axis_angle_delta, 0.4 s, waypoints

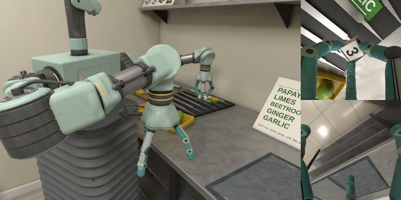R 445 -108 186, -1 0 -100, 0 100 0, 142, tips 0 -82 147, 71 41 147, -71 41 147. L 291 649 93, -1 0 -100, 71 71 0, 37, tips 0 25 146, 24 -13 146, -24 -13 146. Base. Camera 691 -523 523, -51 78 -36, 84 55 0

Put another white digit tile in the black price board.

right position: -0.8 -0.2 0.3; rotation: 0.29 -0.95 0.06 0.4
left position: -0.7 -0.1 0.3; rotation: 0.11 -0.98 0.18 0.4; gripper: 2.3; thumb: 0.0 -0.7 -0.3; index: -1.1 0.4 -0.4; middle: 1.2 0.4 -0.4
base: 1.3 0.4 -1.9
